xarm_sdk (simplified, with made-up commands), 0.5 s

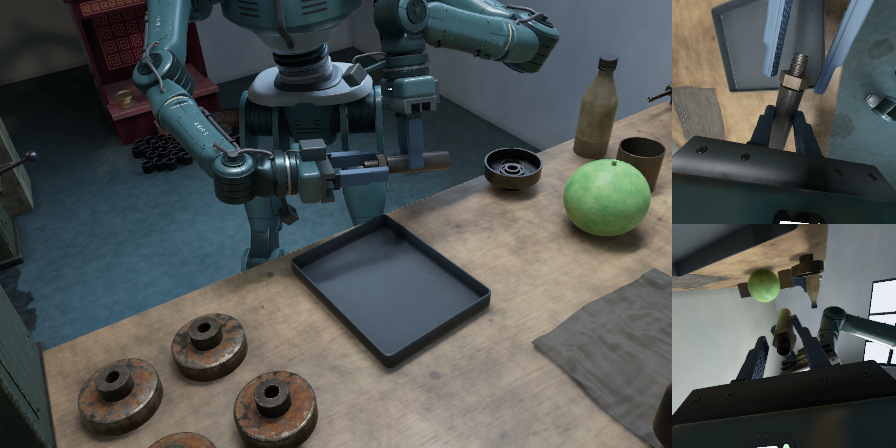R 517 193 992, -29 95 -11, -95 -30 -7, 46. L 497 247 991, 36 6 -93, -87 -33 -36, 27. Camera 1254 243 1445, -79 -13 -60, -10 99 -8
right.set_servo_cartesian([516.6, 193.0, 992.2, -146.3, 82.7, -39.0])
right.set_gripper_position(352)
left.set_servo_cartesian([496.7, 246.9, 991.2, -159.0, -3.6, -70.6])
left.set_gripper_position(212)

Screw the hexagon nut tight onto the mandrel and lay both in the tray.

right.set_servo_cartesian([515.0, 193.0, 992.4, -97.0, 24.7, 15.1])
left.set_servo_cartesian([496.1, 246.5, 993.7, -158.9, -3.6, -70.6])
left.set_gripper_position(1)
